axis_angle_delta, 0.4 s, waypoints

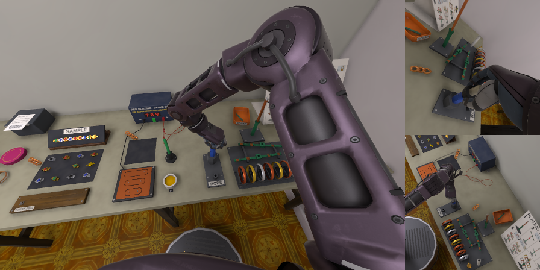R 438 10 127, -1 0 -100, -1 -100 0, 22, tips 13 22 104, 20 56 105, 5 56 105, -8 36 47, -18 35 43. Base. Head 7 51. Camera 127 9 561, 63 8 -78, 13 -99 0

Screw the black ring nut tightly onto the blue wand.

position: -0.1 0.0 0.1; rotation: -0.01 0.00 1.00 32.0; gripper: 3.2; thumb: 0.0 -0.5 0.0; index: -0.1 0.6 0.0; middle: 0.0 0.6 0.0; ring: 0.0 0.0 0.0; little: 0.1 -0.1 0.1
base: 0.0 0.0 0.0
